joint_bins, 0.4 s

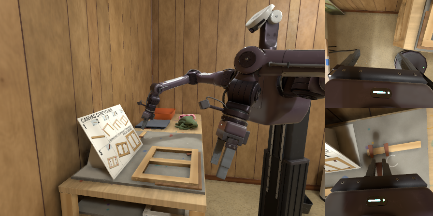R joints 105 73 -120 86 -59 -9 -49, 540 -512 107, 31 -18 -93, -49 -87 0, 18. L joints 109 71 -100 126 -84 -9 -60, 452 290 213, 34 6 -94, -39 -90 -19, 110. Torso joints 790. Base. Camera 703 688 444, -24 -96 -17, -97 24 0

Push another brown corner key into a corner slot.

124 112 135 176 109 103 198 1 127 128 128 128 129 127 128 255 129 128 128 128
